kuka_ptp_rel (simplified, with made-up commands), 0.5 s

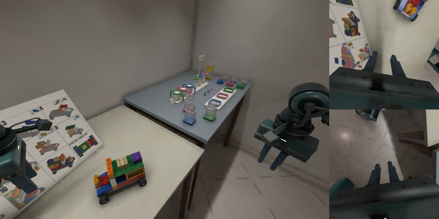R joints 91 81 -82 126 -85 97 -79, 342 -332 152, 0 0 -100, 82 58 0, 21. L joints 112 80 -105 127 97 -93 -8, 340 327 151, 0 -1 -100, -81 -58 0, 37. Torso joints 292. Base. Camera 118 -7 491, 84 -7 -53, -8 -100 0

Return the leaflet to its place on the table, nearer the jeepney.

R: PTP_REL {A1 0.04, A2 -0.02, A3 0.03, A4 0.08, A5 0.02, A6 0.05, A7 0.11}
L: PTP_REL {A1 0.01, A2 0.11, A3 0.00, A4 0.03, A5 -0.02, A6 0.00, A7 -0.07}
SET_base({forward -0.9, left 0.8, turn_left -0.32})
